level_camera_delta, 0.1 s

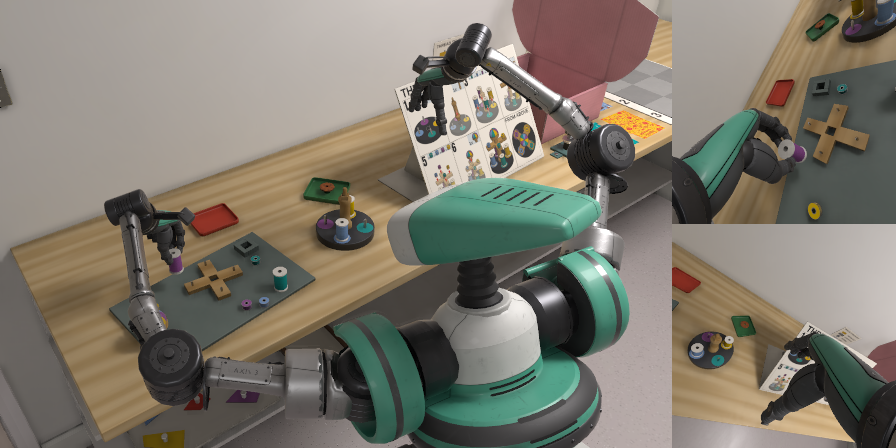R 193 637 1211, 0 100 0, -42 0 91, 96, tips 15 -12 123, 21 106 124, 4 106 125, -13 107 122, -28 104 102. L -355 860 1026, 0 100 -1, -12 -1 -99, 20, tips 15 -29 123, 24 -66 125, 6 -63 125, -10 -41 58, -22 -41 53. Base. Camera 960, 0 61 80, 100 1 0

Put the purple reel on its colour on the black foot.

R500500500 L543488528500501500485t502483495i498510497m500507497r500499499l500499499 B500500500
